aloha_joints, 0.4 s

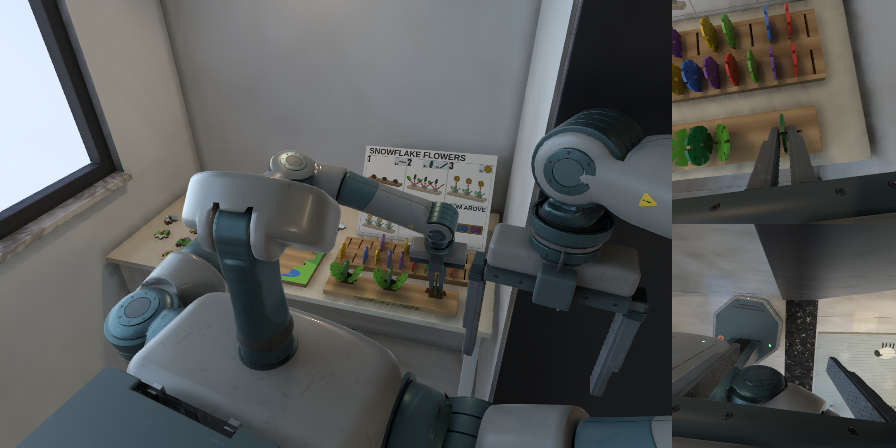R joints 6 123 59 139 -20 96 -110, 186 -278 421, 0 0 -100, 0 -100 0, 128. L joints 99 5 -109 87 -100 73 94, 679 -53 79, 33 6 -94, 15 -99 -1, 12. Torso joints 607. Base. Camera -216 -247 845, 74 40 -54, 44 -89 -5
[1.730, 0.084, -1.903, 1.514, -1.748, 1.275, 1.635, 0.10, 0.106, 2.142, 1.021, 2.427, -0.356, 1.669, -1.913, 1.00, 0.607, 0.000, 0.000, 0.000]

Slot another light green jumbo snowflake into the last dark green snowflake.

[1.733, 0.084, -1.900, 1.511, -1.743, 1.279, 1.630, 0.10, 0.106, 2.142, 1.022, 2.428, -0.356, 1.669, -1.913, 1.00, 0.607, 0.000, 0.000, 0.000]
